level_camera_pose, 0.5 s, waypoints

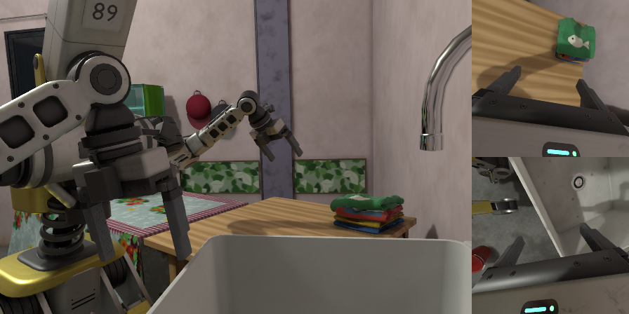R -125 167 461, 16 99 3, 91 -14 -40, 110. L 149 148 1213, 53 81 25, 65 -20 -74, 110. Base. Camera 400, -1 12 99, 100 5 0
R469542365516599503591486460110 L537537553553581525565480426110 B500500500

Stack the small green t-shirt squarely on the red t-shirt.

done
